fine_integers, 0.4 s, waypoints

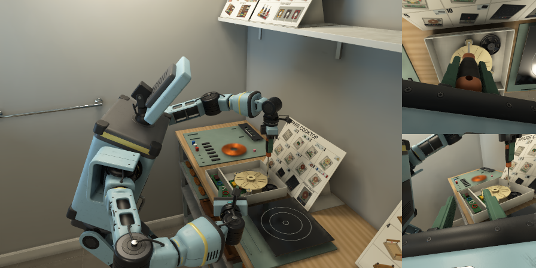R 442 -196 205, 1 100 -1, 100 -1 1, 50. L 650 150 194, 0 0 -100, -1 -100 0, 33. Base. Camera 395 -1115 855, -5 91 -42, 100 3 -4
44198,-19587,20538,-12236,-12189,-12170,5027,64966,14973,19438,-31411,103,-3,3260,0,0,0

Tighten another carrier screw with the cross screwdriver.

44212,-19548,20457,-12326,-12108,-12192,5027,64838,15148,19537,-28118,-13982,-7,17,11,44,-1
